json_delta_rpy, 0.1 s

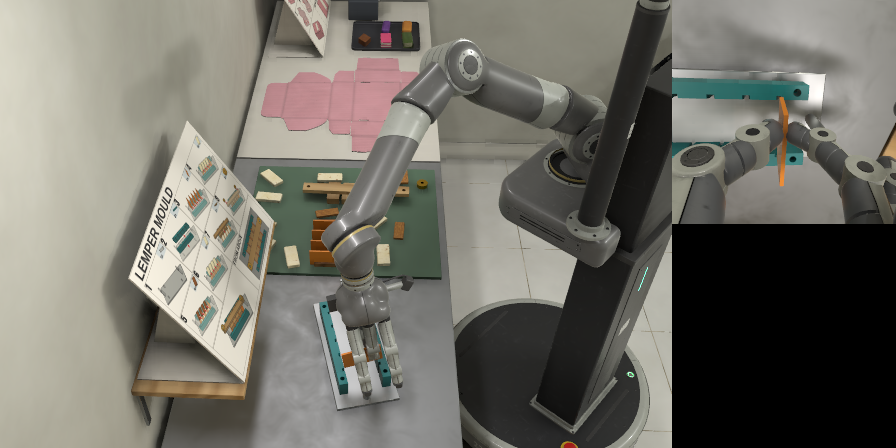R 122 630 111, -15 -4 -99, -81 57 10, 0, tips 0 -12 176, 30 100 173, 0 11 178, -30 101 174. Base. Camera -471 1307 1269, 52 -52 -68, -72 -70 -2

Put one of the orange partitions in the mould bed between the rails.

{"arm": {"position": {"x": 0.8, "y": 0.7, "z": -3.6}}}
